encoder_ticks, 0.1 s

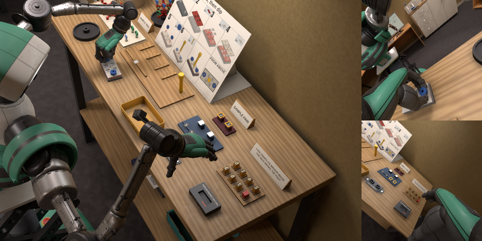R joints -48 77 107 112 95 -99 10, 363 -472 262, 0 0 -100, 100 0 0, 96, tips 15 -12 123, 21 106 124, 4 106 125, -13 107 122, -28 104 102. L joints 114 29 -114 59 121 -116 -158, 533 251 37, -1 1 -100, 99 -11 -1, 14, tips 16 -32 124, 25 -60 125, 6 -61 125, -10 -43 56, -22 -41 51. Torso joints 179. Base. Camera -129 -1064 1292, 41 52 -75, 79 -61 1
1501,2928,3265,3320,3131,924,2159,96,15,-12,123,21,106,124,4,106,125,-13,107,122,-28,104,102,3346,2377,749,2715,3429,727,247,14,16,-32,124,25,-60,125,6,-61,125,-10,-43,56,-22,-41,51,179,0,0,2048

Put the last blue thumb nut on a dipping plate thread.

1500,2931,3265,3318,3131,924,2160,96,15,-12,123,21,106,124,4,106,125,-13,107,122,-28,104,102,3342,2373,750,2709,3427,727,243,0,16,-39,122,23,-55,124,6,-58,124,-10,-43,56,-21,-41,51,179,0,0,2048
